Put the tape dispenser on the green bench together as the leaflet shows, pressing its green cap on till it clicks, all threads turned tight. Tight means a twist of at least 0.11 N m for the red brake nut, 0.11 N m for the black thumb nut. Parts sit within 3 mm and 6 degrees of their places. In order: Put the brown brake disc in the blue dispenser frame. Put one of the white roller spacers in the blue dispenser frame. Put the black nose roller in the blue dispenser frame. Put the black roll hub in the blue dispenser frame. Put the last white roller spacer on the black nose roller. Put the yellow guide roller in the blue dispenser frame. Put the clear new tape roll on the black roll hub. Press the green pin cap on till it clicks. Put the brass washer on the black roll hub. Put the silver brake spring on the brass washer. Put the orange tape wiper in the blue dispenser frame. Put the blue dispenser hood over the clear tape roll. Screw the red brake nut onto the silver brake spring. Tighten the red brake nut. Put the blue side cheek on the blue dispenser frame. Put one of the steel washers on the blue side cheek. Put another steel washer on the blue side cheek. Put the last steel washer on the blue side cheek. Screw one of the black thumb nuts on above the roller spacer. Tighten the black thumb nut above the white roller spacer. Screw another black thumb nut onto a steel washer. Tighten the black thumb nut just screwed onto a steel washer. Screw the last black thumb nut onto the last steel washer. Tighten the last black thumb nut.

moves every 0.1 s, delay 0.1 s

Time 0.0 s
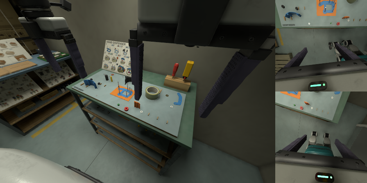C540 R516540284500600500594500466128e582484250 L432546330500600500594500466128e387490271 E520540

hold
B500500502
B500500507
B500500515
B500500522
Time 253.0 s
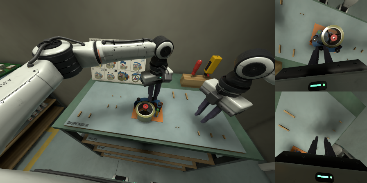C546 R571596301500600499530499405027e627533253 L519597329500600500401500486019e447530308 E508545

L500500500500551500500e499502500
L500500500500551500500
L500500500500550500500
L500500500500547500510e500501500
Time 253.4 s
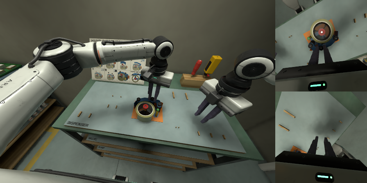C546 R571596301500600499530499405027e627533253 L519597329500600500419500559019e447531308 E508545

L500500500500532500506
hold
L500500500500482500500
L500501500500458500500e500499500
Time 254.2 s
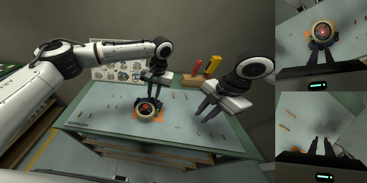C546 R571596301500600499530499405027e627533253 L519596329500600500402500518025e447529308 E508545

L500500500500447500500e500496500
L500500500500447500500
L500500500500446500500
L500501500500446500500e502497500
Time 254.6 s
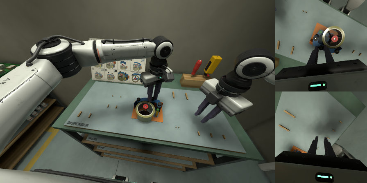C546 R571596301500600499530499405027e627533253 L519597329500600500420500440025e447529308 E508545

L500500500500446500500
L500499500500447500500
L500500500500447500500e501496499
L500500500500446500500
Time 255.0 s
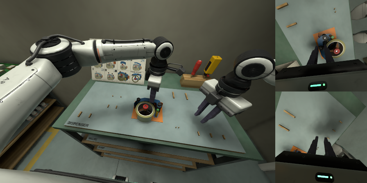C546 R571597301500600499530499405027e627534253 L519597329500600500489500401025e447528308 E508545

L500499500500446500500
L500499500500447500500e500494499
L500500500500447500500
L500500500499446500500
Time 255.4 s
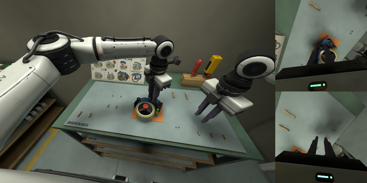C546 R571596301500600499530499405027e627533253 L519596329500600501565501424025e447525307 E508545

L500500500499446500500e501496499
L500500500500446500500
L500500500500446500500
L500500500500447500500e500495499
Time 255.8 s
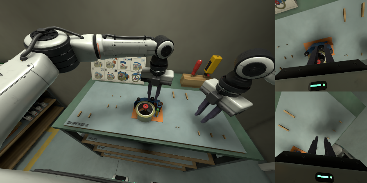C546 R571596301500600499530499405027e627533253 L519596329499600500600501497025e448524307 E508545

L500499500500447500500
L500499500500446500500
L500500500500446500500e500495499
L500500500500450500484
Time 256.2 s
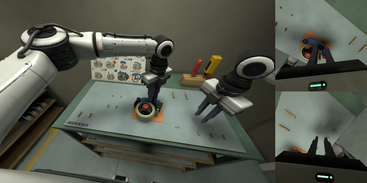C546 R571596301500600499530499405027e627533253 L519596329500600499570501571025e448522307 E508545

L500500500500467500500
L500500500500484500500
L500500500
hold
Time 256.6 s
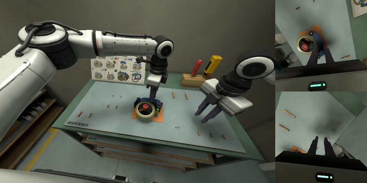C546 R571596301500600499530499405027e627533253 L519596329500600499535501594019e448521306 E508545

hold
hold
hold
L500500500500521500500e501500500
L500500500500543500500
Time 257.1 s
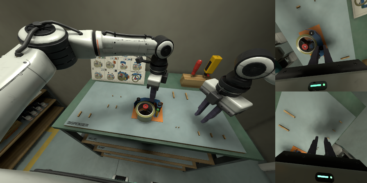C546 R571596301500600499530499405027e627533253 L519596329500600499538501592019e448521306 E508545

L500500500500550500500
L500500500500550500500e500504501
L500500500500550500500
L500500500500551500500
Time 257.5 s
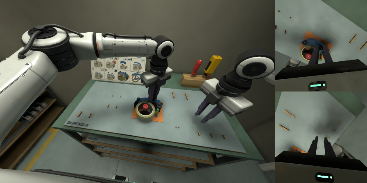C546 R571596301500600499530499405027e627533253 L519596329499600500595501532019e448523307 E508545

L500500500500551500500e500504501
L500500500500550500500
L500500500500550500500e499502500
L500500500500551500500
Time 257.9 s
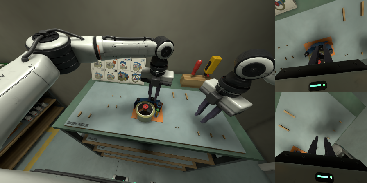C546 R571596301500600499530499405027e627533253 L519596329500600500590500456019e447525307 E508545

L500500500500551500500
L500500500500550500500e500504501
L500500500500550500500
L500500500500551500500e498500500
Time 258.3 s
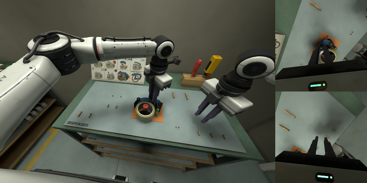C546 R571596301500600499530499405027e627533253 L519596329500600501534501406019e447527308 E508545

L500500500500551500500
L500500500500550500500
L500500500500550500500
L500500500500551500500e499501500
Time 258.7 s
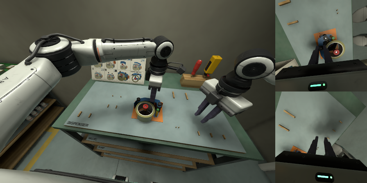C546 R571596301500600499530499405027e627533253 L519596329500600500458500409019e447529308 E508545

L500500500500551500500
L500500500500550500500
L500500500500550500500
L500500500500551500500e500501500
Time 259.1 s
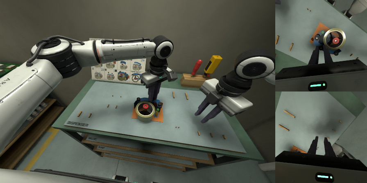C546 R571596301500600499530499405027e627533253 L519596329500600500407501464019e446530308 E508545

L500500500500551500500
L500501500500551500500
L500501500500550500500e500500500
L500501500500550500500
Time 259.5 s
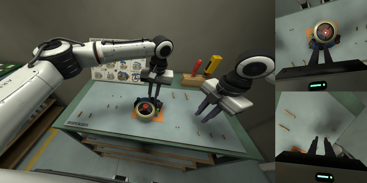C546 R571596301500600499530499405027e627533253 L519596329501600500408501540019e446530308 E508545

L500501500500551500500
L500501500500548500510
L500501500500532500506
L500501500500511500500
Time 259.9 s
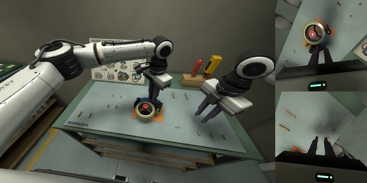C546 R571596301500600499530499405027e627533253 L519596329500600500449501586019e447531308 E508545

L500500500500482500500e501496500
L500499500500459500500
L500500500500449500500
L500500500500447500500e501497500
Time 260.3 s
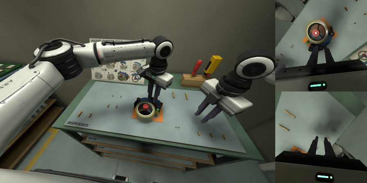C546 R571596301500600499530499405027e627533253 L519597329501600500416501555025e446531308 E508545

L500500500500447500500
L500499500500447500500
L500500500500447500500e501497500
L500500500500447500500
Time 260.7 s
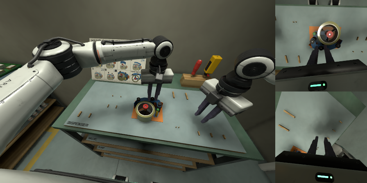C546 R571596301500600499530499405027e627533253 L519597329500600500403500477025e446530308 E508545

L500500500500447500500
L500500500500447500500e502496500
L500500500500447500500
L500500500500448500500
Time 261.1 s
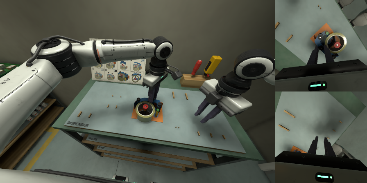C546 R571597301500600499530499405027e627533253 L519597329500600501450501413025e446529308 E508545

L500500500500448500500e501495499
L500499500500447500500
L500499500500447500500
L500500500499447500500e501495499
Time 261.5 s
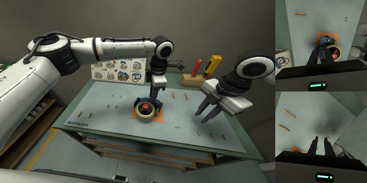C546 R571596301500600499530499405027e627533253 L519596329500600501528501404025e447527308 E508545

L500500500499447500500
L500500500500447500500
L500500500500447500500
L499500500500447500500e500494499
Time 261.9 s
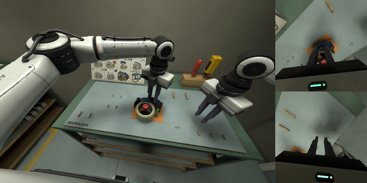C546 R571596301500600499530499405027e627533253 L519596329500600500589500455025e447526307 E508545

L500500500500447500500
L500500500500448500500
L500499500500448500500
L500499500500447500500e500495499
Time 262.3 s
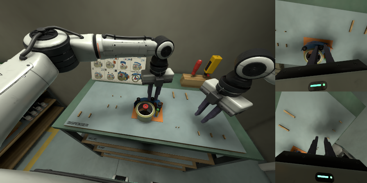C546 R571596301500600499530499405027e627533253 L519596329499600500594501533025e447524307 E508545

L500500500500447500500
L500500500500450500484e500492498
L500500500500467499500
L500500500500485500500
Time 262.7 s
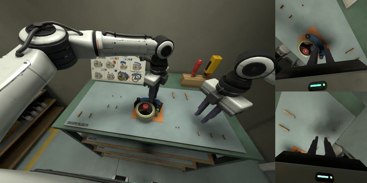C546 R571596301500600499530499405027e627533253 L519596329500600500552500585025e448521306 E508545

L500500500500495500500
hold
hold
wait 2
L500500500500523500500
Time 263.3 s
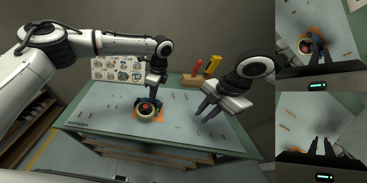C546 R571596301500600499530499405027e627533253 L519596329500600500548500587018e448521306 E508545

L500500500500546500500
L500500500500553500500e499505501
L500500500500553500500
L500500500500554500500
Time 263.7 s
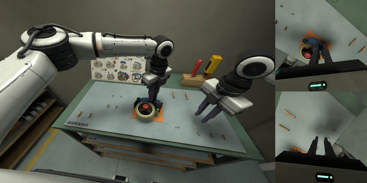C546 R571596301500600499530499405027e627533253 L519596329500600500592500540018e447523307 E508545

L500500500500554500500e500504501
L500500500500554500500
L500500500500554500500
L500500500500554500500e499501500
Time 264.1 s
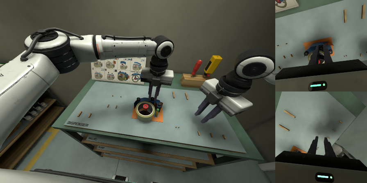C546 R571596301500600499530499405027e627533253 L519596329500600500592500460018e447526307 E508545

L500500500500554500500
L500500500500554501500
L499500500500554500500
L499500500500554500500e497501500
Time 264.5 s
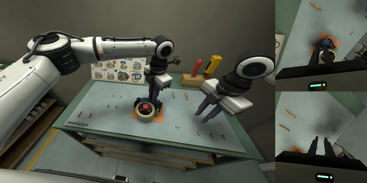C546 R571596301500600499530499405027e627533253 L519596329500600500532500405018e447527308 E508545

L500500500500554500500
L500500500500554501500
L500500500500554500500
L500500500500554500500e498501500
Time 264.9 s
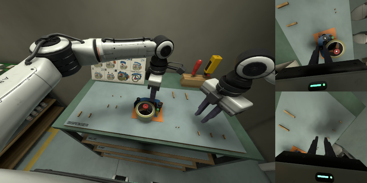C546 R571596301500600499530499405027e627533253 L519596329500600500461500408018e447528308 E508545

L500500500500554500500
L500500500500554500500
L500500500500554500500e499501500
L500500500500555500500
